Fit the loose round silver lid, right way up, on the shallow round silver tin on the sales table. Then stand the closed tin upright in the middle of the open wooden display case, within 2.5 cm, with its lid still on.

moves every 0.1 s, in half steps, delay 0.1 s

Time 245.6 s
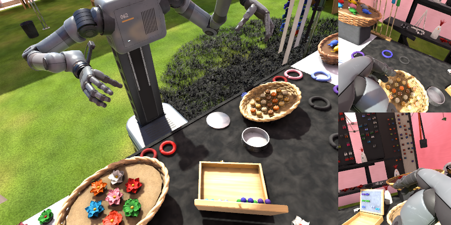C543 R441600391581554477497464407096t517487622i529606624m506607625r482607621e331600474 L571596459459566437410482539096t517513622i529394624m506393625r482393621e545626560

hold
R500498500502500498500
R504496500503500494500
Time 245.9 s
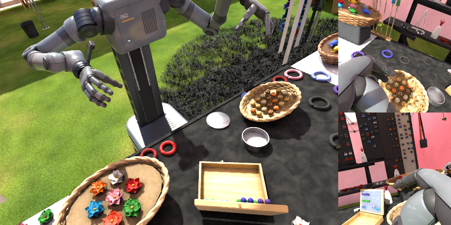C543 R441600391581554477497464407096t517487622i529606624m506607625r482607621e331600474 L571596459459566437410482539096t517513622i529394624m506393625r482393621e545626560

R510490499508498483500
R516484498517498472500
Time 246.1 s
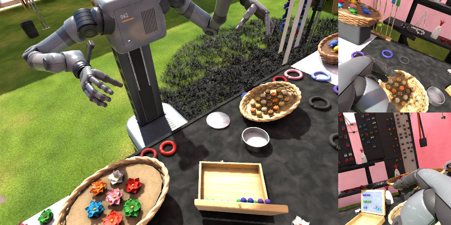C543 R442600391583551478496466406096t517487622i529606624m506607625r482607621e331600474 L571596459459566437410482539096t517513622i529394624m506393625r482393621e545626560

R520476496524496461500
R525466493531494451500
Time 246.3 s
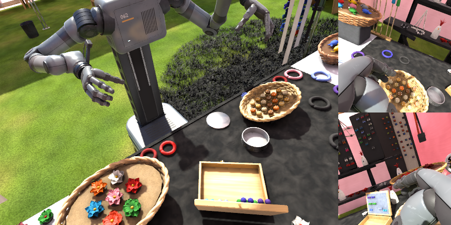C543 R444597391589542482493474404096t517487622i529606624m506607625r482607621e332602473 L571596459459566437410482539096t517513622i529394624m506393625r482393621e545626560

R527458489538494442500
R527452485545492433500
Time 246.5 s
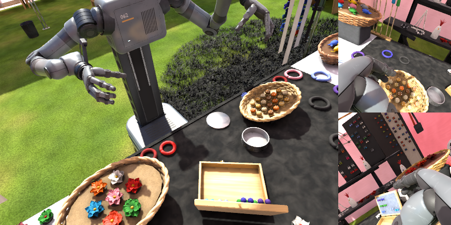C543 R447592390596525489492488401096t517487622i529606624m506607625r482607621e334605471 L571596459459566437410482539096t517513622i529394624m506393625r482393621e545626560

R526446477552490424500
R525442467560488415500e542546461
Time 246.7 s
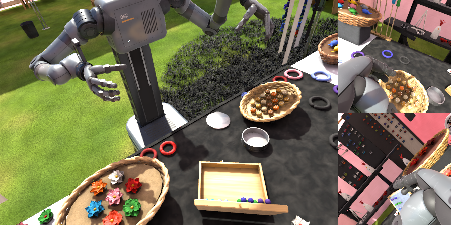C543 R450586388600499494494508401096t517487622i529606623m506607625r482607621e337609468 L571596459459566437410482539096t517513622i529394624m506393625r482393621e545626560

R522444458565486411500e548544455
R521450446573482408500e555544450
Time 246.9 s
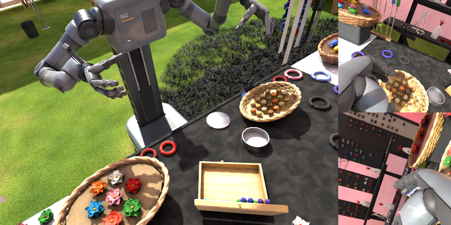C543 R453578384594467495506532405096t517487622i529606623m506607625r482607621e342615463 L571596459459566437410482539096t517513622i529394624m506393625r482393621e545626560

R525462435579480405500e565540445
R532478424585478407500e572534442
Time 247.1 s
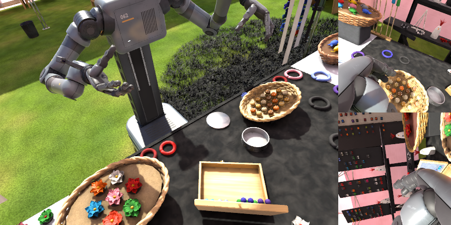C543 R455572377578438487528551419096t517487622i529606623m506607625r482607621e348620457 L571596459459566437410482539096t517513622i529394624m506393625r482393621e545626560

R546496419591474408500e576526438
R566518419597472412500e582514435
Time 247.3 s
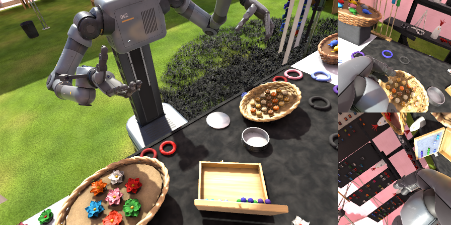C543 R458569368553421470555560441096t517487622i529606623m506607625r482607621e356624451 L571596459459566437410482539096t517513622i529394624m506393625r482393621e545626560

R588540422600472419500e586504435
R614558436603472429500e590494434
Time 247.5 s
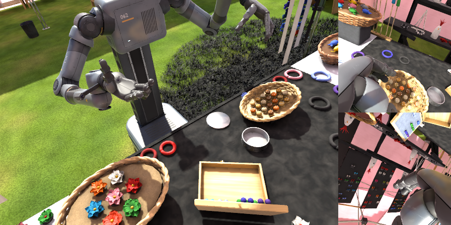C543 R466572358531423445579553471096t517487622i529606623m506607625r482607621e366627444 L571596459459566437410482539096t517513622i529394624m506393625r482393621e545626560

R636572456604472437500e592482434
R653580478605474447500e592472438
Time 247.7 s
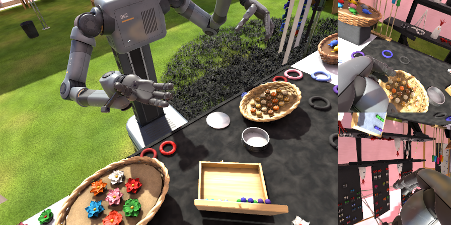C543 R480580351520442421593536498096t517487622i529606623m506607625r482607621e377627437 L571596459459566437410482539096t517513622i529394624m506393625r482393621e545626560

R661586501602478459500e595464444
R663590525600482472500e593454450
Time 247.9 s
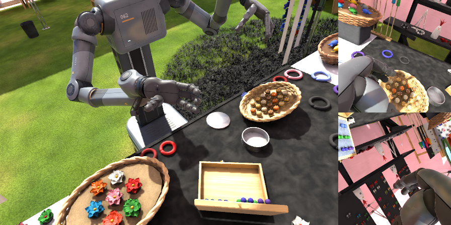C543 R497590348520473406598514517096t517487622i529606623m506607625r482607621e388625431 L571596459459566437410482539096t517513622i529394624m506393625r482393621e545626560

R654588546595486482500e590448457
R639584560586492491500e585444463
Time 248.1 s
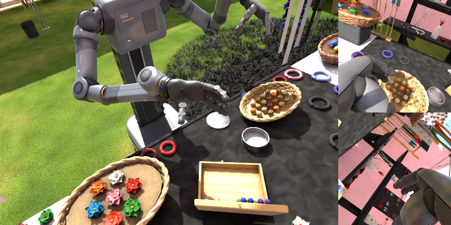C543 R515601352524506403597496524096t517487622i529606623m506607625r482607621e399621425 L571596459459566437410482539096t517513622i529394624m506393625r482393621e545626560

R620580568578498498500e581440469
R598572568571504503500e574438478
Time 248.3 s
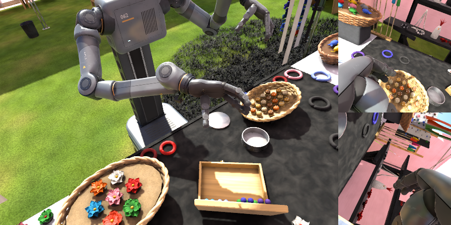C543 R530612359526535410596486523096t517487622i529606623m506607625r482607621e409615421 L571596459459566437410482539096t517513622i529394624m506393625r482393621e545626560

R575564565561508508500e567440485
R557554561553512511500e561442490
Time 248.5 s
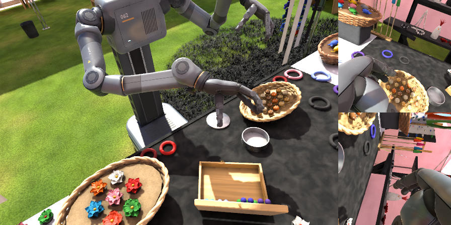C543 R540620367523557421597483516096t517487622i529606623m506607625r482607621e418608419 L571596459459566437410482539096t517513622i529394624m506393625r482393621e545626560

R539544550544516514500e554444494
R526534542535518512500e548450499
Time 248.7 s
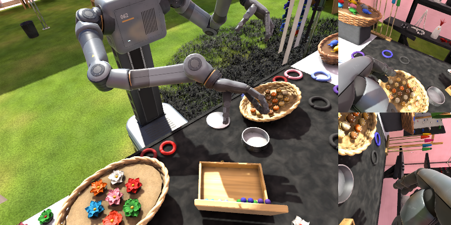C543 R546627374516571432599485508096t517487622i529606623m506607625r482607621e425602418 L571596459459566437410482539096t517513622i529394624m506393625r482393621e545626560

R517526532529518511500e540458502
R511520525523516510500e532464503
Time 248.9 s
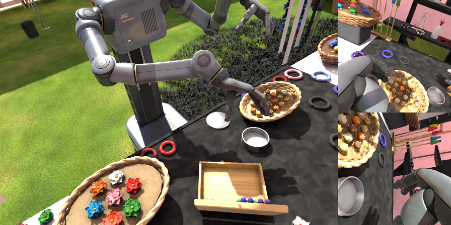C543 R548630378508580440599489499096t517487622i529606623m506607625r482607621e430596418 L571596459459566437410482539096t517513622i529394624m506393625r482393621e545626560

R506514517517512508500e524470503
R503508512511510507500e519476504
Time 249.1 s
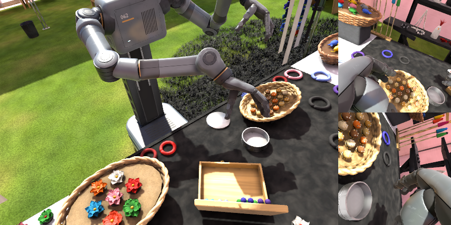C543 R548633381501584446599493492096t517487622i529606623m506607625r482607621e434592418 L571596459459566437410482539096t517513622i529394624m506393625r482393621e545626560

R501504506506508503500e512486503
hold
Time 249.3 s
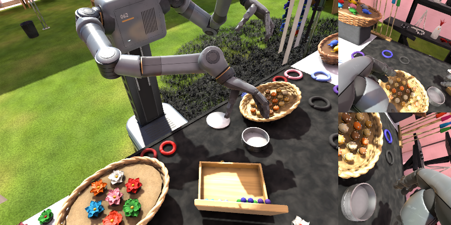C543 R549633382498586449599496488096t517487622i529606623m506607625r482607621e436590419 L571596459459566437410482539096t517513622i529394624m506393625r482393621e545626560

hold
R512516499500500500500
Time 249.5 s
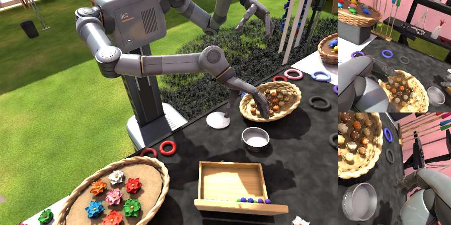C543 R548634382497586450599496487096t517487622i529606623m506607625r482607621e437589419 L571596459459566437410482539096t517513622i529394624m506393625r482393621e545626560

R523534494
R535546490500502500500
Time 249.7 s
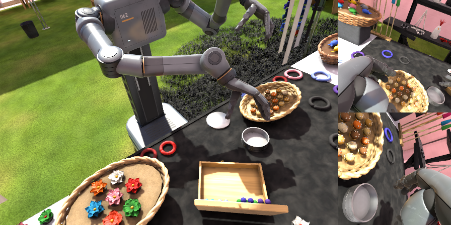C543 R550636381497587450599496487096t517487622i529606623m506607625r482607621e438590420 L571596459459566437410482539096t517513622i529394624m506393625r482393621e545626560

R539554488500502500500
R535562490
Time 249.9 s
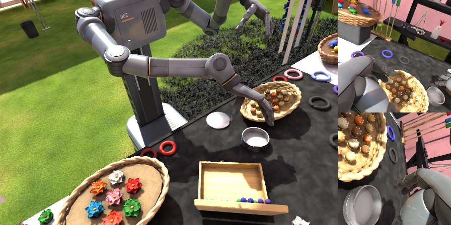C543 R554642380496587450599496486096t517487622i529606623m506607625r482607621e443591423 L571596459459566437410482539096t517513622i529394624m506393625r482393621e545626560

R525566491
R514564495
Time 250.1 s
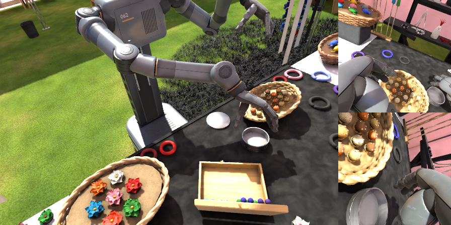C543 R558649379496587450599497486096t517487622i529606623m506607625r482607621e449593429 L571596459459566437410482539096t517513622i529394624m506393625r482393621e545626560

R504558500
R500546500500502500500
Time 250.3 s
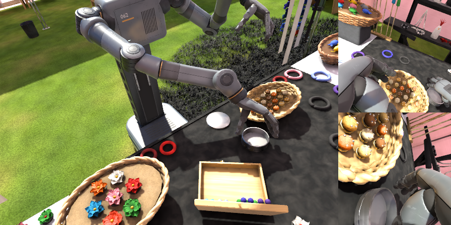C543 R559655379496587450599497486096t517487622i529606623m506607625r482607621e454596434 L571596459459566437410482539096t517513622i529394624m506393625r482393621e545626560

R498532500
R500514500
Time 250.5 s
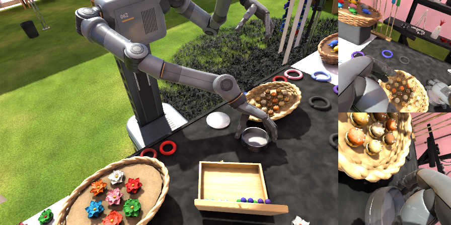C543 R559660379495587450599497485096t517487622i529606623m506607625r482607621e456598438 L571596459459566437410482539096t517513622i529394624m506393625r482393621e545626560

R500504500
hold
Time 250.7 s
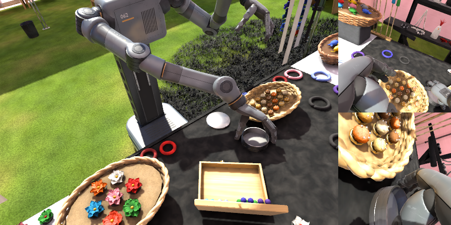C543 R559661379496587450599497485096t517487622i529606623m506607625r482607621e457599440 L571596459459566437410482539096t517513622i529394624m506393625r482393621e545626560

hold
hold
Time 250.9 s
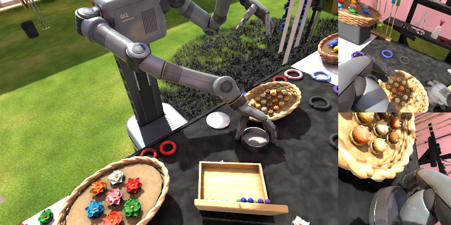C543 R559661379496587450599497485096t517487622i529606623m506607625r482607621e457599440 L571596459459566437410482539096t517513622i529394624m506393625r482393621e545626560

Rt500502501i500498501m500497500r500497500
Rt500508502i499492501m500492500r501492500
Rt500511501i499489501m500488500r501488500
Rt500508501i499494500m500490500r500495500
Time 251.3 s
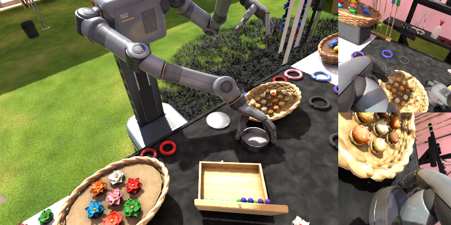C543 R559661379495587450599497485096t517490623i529603624m506604625r482603621e457599440 L571596459459566437410482539096t517513622i529394624m506393625r482393621e545626560

Rt500501500i500501500m500499500r500495500
Rt500504501i500499501r500497500
